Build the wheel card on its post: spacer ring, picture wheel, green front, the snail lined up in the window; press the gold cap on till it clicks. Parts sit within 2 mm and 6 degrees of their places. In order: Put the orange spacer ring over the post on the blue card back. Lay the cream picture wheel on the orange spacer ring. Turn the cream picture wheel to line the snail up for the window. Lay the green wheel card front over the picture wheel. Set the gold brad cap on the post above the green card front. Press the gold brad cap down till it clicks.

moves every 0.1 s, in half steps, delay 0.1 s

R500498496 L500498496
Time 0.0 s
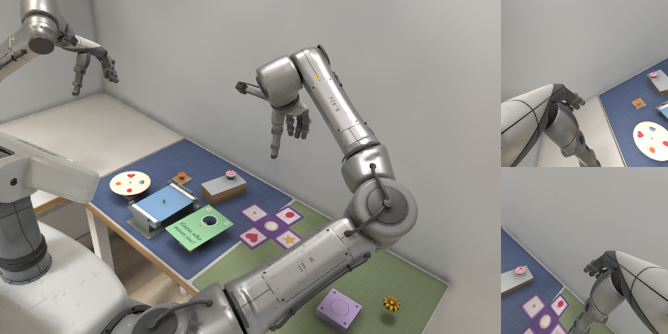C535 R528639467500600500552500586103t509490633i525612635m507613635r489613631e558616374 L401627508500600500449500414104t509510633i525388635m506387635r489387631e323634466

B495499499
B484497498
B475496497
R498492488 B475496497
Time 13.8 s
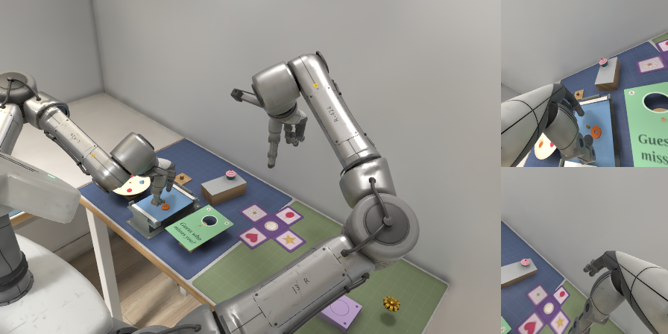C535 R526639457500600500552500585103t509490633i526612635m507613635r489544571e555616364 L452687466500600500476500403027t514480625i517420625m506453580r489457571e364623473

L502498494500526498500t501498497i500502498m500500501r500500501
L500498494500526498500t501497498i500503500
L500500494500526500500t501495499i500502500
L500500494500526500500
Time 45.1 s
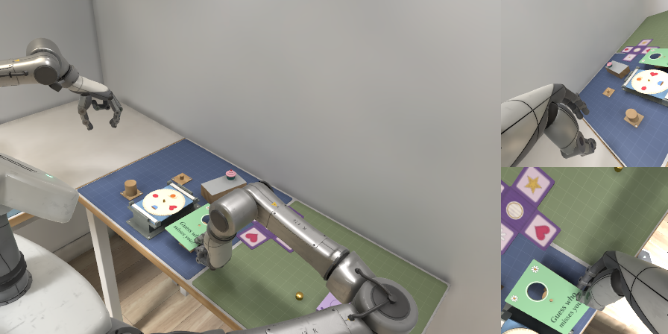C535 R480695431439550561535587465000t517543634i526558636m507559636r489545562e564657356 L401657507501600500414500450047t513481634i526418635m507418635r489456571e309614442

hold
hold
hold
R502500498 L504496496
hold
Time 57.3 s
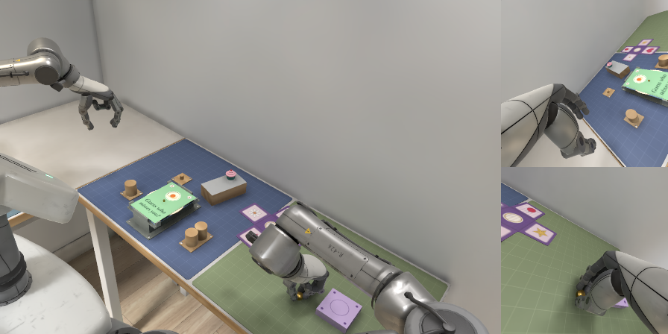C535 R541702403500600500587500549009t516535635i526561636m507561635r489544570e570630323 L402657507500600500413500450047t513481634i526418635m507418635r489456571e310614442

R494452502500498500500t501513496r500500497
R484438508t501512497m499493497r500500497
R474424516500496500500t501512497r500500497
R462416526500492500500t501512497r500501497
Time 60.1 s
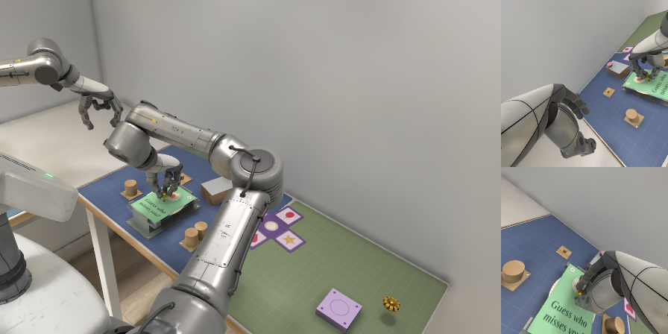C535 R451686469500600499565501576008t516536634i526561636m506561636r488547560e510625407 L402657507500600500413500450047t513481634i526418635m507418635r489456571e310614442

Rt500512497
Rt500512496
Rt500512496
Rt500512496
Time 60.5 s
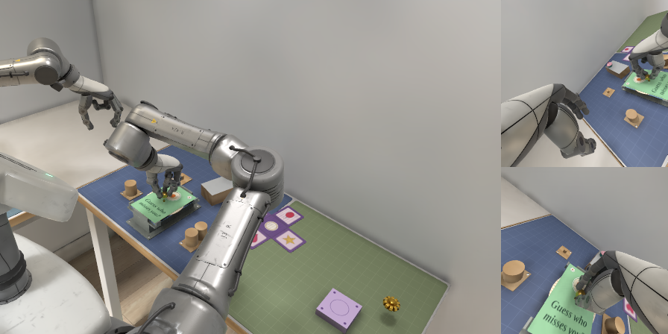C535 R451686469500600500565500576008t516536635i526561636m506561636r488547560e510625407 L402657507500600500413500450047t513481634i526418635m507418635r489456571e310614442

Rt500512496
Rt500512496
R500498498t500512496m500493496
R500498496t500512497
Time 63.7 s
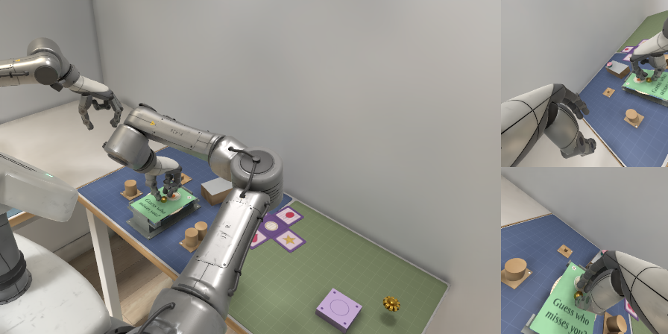C535 R451687469500600500565500576014t516535635i526565636m507566635r489544570e510626407 L402657507500600500413500450047t513481634i526418635m507418635r489456571e310614442

R500500498t500502500m500498500
R500506498t500501500
R500512496
R500514496
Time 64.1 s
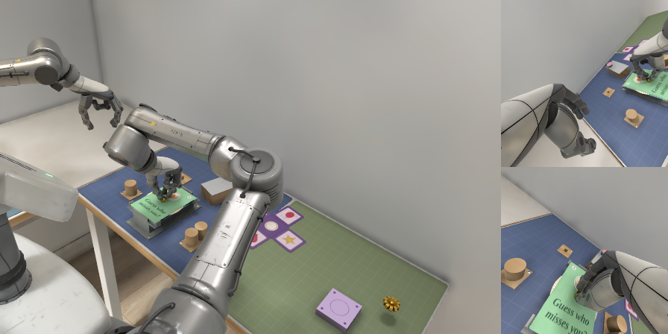C535 R451687469500600500565500576004t517540635i525561635m507561635r490543571e510626407 L402657507500600500413500450047t513481634i526418635m507418635r489456571e310614442

R500518498t500499500
R502522498
R502524498i501500500
R502528498
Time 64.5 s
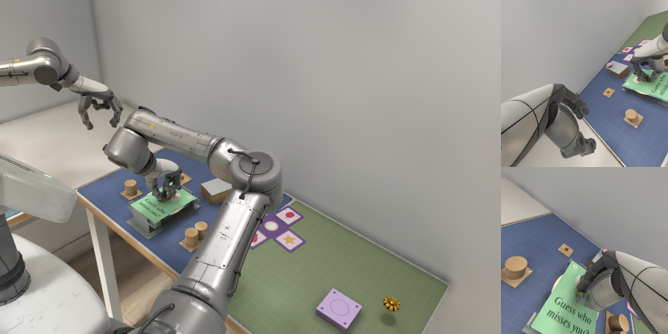C535 R451689469500600500565500576004t517541634i525561635m507562636r490543571e510627407 L402656506500600500413500450047t513481634i526418635m507418635r489456571e310614442

R502530500i500501500
Rt500503499i499498499m500496498r500500499
Rt500505499i499497499m500495498r500500497
Rt500505499
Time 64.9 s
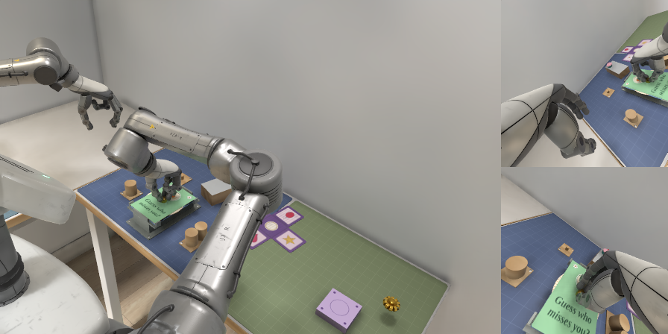C535 R451689468499600500565500576004t517541633i526562635m507563636r490543571e510627408 L402656506500600500413500450047t513481634i526418635m507418635r489456571e310614442

Rt500505499r500500497
Rt500505499r500500497
hold
R504530500
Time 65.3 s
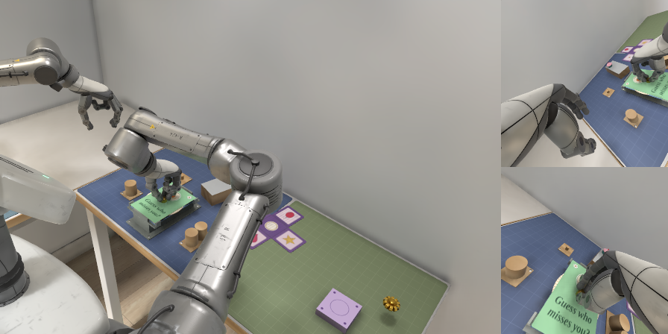C535 R451689468499600500565500576004t517541633i526562635m507562635r490543568e510627408 L402657506500600500413500450047t513481634i526418635m507418635r489456571e310614442

R504534500t500505499r500501498
R502536500
R502540500
hold
R504540500
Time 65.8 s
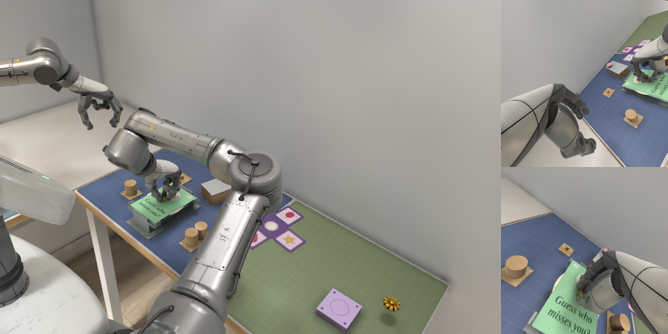C535 R451689468499600500565500576004t517542632i526562635m507563635r490544565e510627408 L402656506500600500413500450047t513481634i526418635m507418635r489456571e310614442

hold
hold
R504518500
R504496500t500505500i499496499r500501499
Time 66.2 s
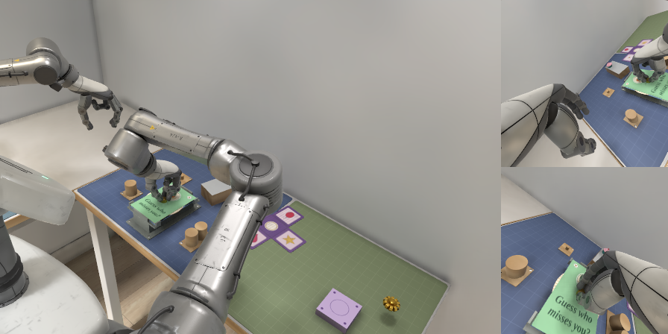C535 R451689468499600500565500576004t517542632i526562635m507563636r490544565e510628408 L402656506500600500413500450047t513481634i526418635m507418635r489456571e310614442

R502480500t500502500i499499499m500497498r500500501
R502464496t499499500i500502500m500501499r500499504e502486496
R510448486t499492501i501508501m500507500r500499506e510480492
R520444474t498487501i501511501m500512501r500499506
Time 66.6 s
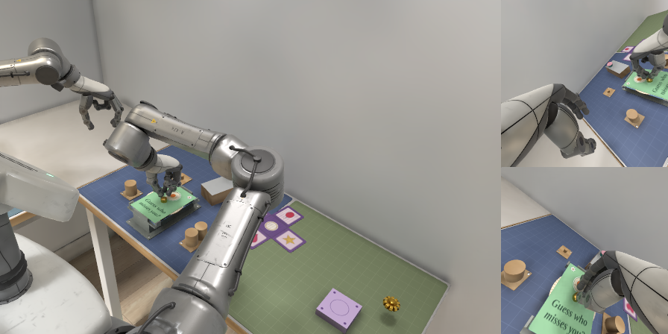C535 R451684469500600499565501576003t517542633i525562635m507561634r490544567e510625407 L402657507500600500413500450047t513481634i526418635m507418635r489456571e310614442

R536438464t498486501i500512501m500513501
R548436454t498487500i500512500m500512500
R559444445t498488500i500512500m500511500
R567456439t498488500i500512500m500511500
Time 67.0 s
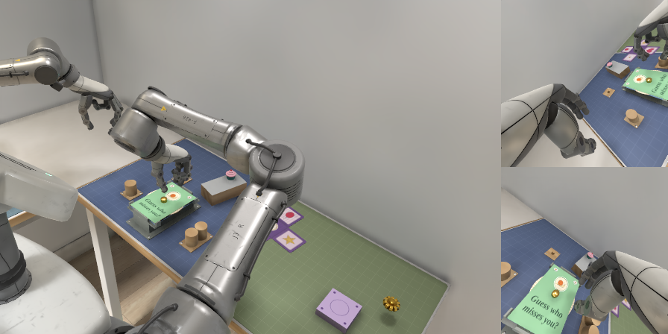C535 R459671461500600500565500576034t514526634i526576635m507577635r490543571e518618401 L402657507500600500413500450047t513481634i526418635m507418635r489456571e310614442

R571468435t498490500i500510500m500510500e567460439
R573476433t499493500e567462433
R573478431
R571480433
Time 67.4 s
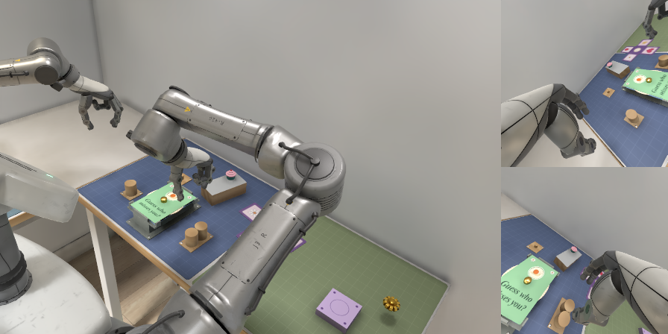C535 R474665447500600501565500576057t513514634i526588635m507588635r490543572e533610388 L402657507500600500413500450047t513481634i526418635m507418635r489456571e310614442

R561484445
R544488458
R522494476
hold
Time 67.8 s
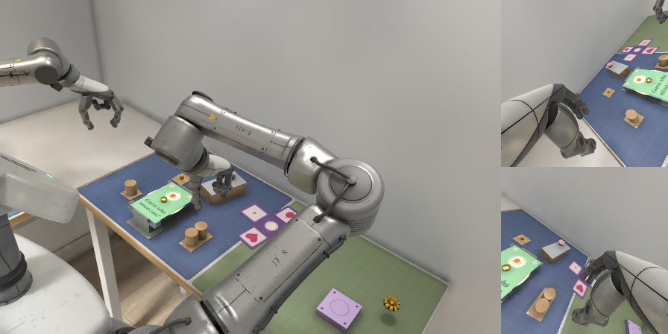C535 R485662436499600500565500576058t512513634i526588635m507588635r490543572e544608375 L402657507500600500413500450047t513481634i526418635m507418635r489456571e310614442

R500500498
hold
hold
hold
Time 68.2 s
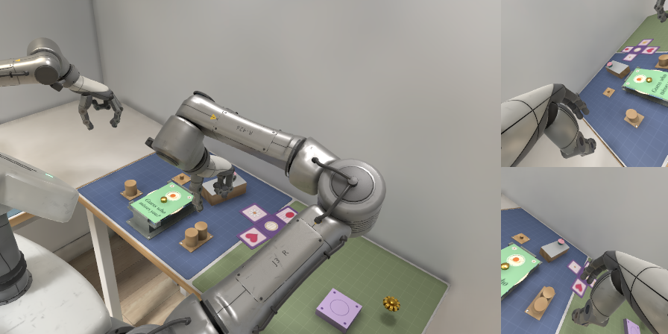C535 R485662436500600500565500576058t512513634i526588635m507588635r490543572e545608374 L402657507500600500413500450047t513481634i526418635m507418635r489456571e310614442

hold
hold
hold
hold
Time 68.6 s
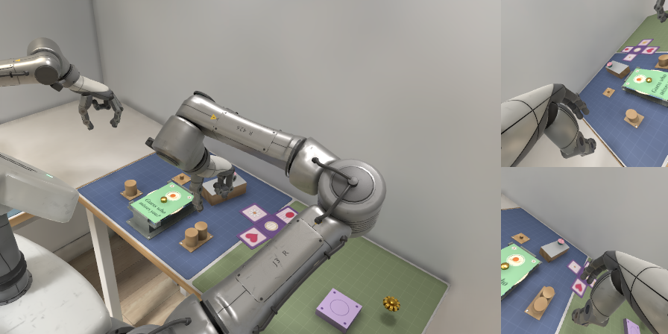C535 R485662436500600500565500576058t512513634i526588635m507588635r490543572e545608374 L402657507500600500413500450047t513481634i526418635m507418635r489456571e310614442

hold
hold
hold
hold
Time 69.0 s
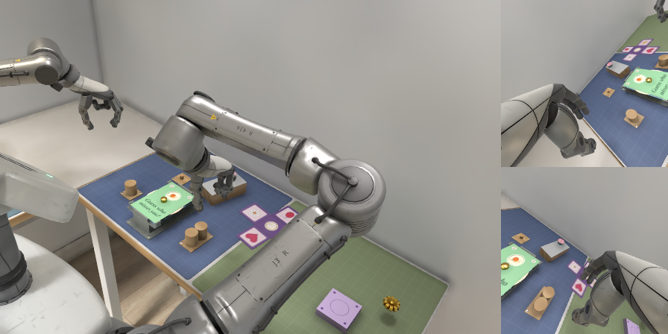C535 R485662436500600500565500576058t512513634i526588635m507588635r490543572e545608374 L402657507500600500413500450047t513481634i526418635m507418635r489456571e310614442

done
